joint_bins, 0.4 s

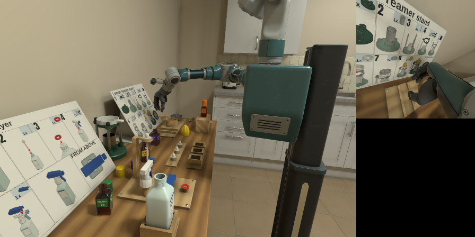R joints 98 61 -100 104 56 -79 82, 587 -301 152, 0 0 -100, 83 -56 1, 30, tips 15 23 124, 24 69 125, 6 68 125, -10 40 65, -21 39 59. Torso joints 646. Base. Camera 73 730 420, 35 -90 -27, -93 -37 3

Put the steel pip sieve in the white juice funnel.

130 156 119 106 130 155 100 86 127 123 129 128 132 128 128 131 129 128 128 129 128 127 130 125 128 128 128
